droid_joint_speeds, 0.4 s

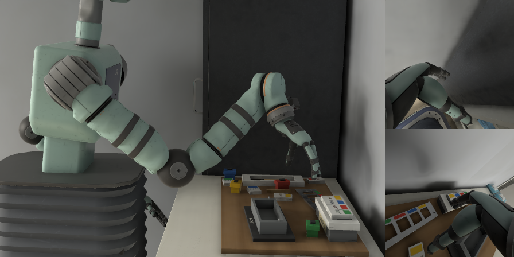R joints 53 3 -2 91 37 -151 122, 587 -189 961, 9 9 -99, 54 -84 -3, 81, tips 13 -10 103, 18 89 104, 3 90 105. L joints -50 -4 -7 118 23 -26 84, 200 216 673, 63 -58 -51, -28 -79 54, 81, tips 13 10 103, 18 -89 104, 3 -89 105. Torso joints 238. Base. Camera 417 -1433 1301, -7 98 -20, 100 7 0

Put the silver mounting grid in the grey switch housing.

[0.11, -0.13, -0.03, -0.14, -0.04, -0.22, 0.19, 0.00, 0.000, 0.000, 0.000, 0.000, 0.000, 0.000, 0.000, 0.000, 0.000, 0.00, 0.00, 0.00, -0.01, 0.00, 0.00, 0.00, 0.00, 0.000, 0.000, 0.000, 0.000, 0.000, 0.000, 0.000, 0.000, 0.000, 0.002, 0.000, 0.000, 0.000]
